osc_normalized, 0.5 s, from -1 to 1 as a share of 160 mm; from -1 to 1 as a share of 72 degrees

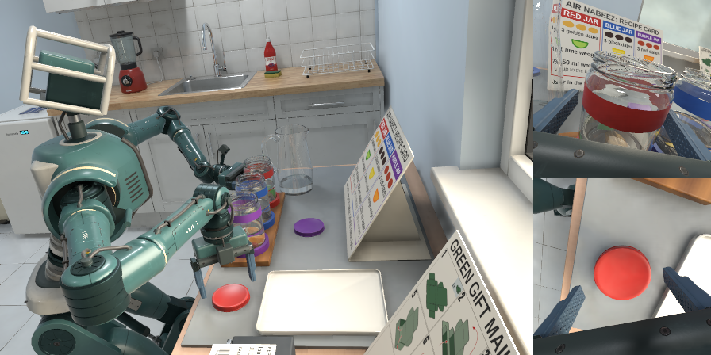R 302 -314 54, 0 0 -100, 99 14 0, 104. L 480 86 109, 74 -67 -1, -67 -74 0, 110. Base. Camera 265 -1125 637, 17 90 -39, 96 -24 -12

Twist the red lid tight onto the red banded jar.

[0.005, -0.010, -0.163, 0.000, 0.000, 0.007, -0.89, 0.000, 0.000, 0.000, 0.000, 0.000, 0.000, -1.00, 0.000, 0.000, 0.000]
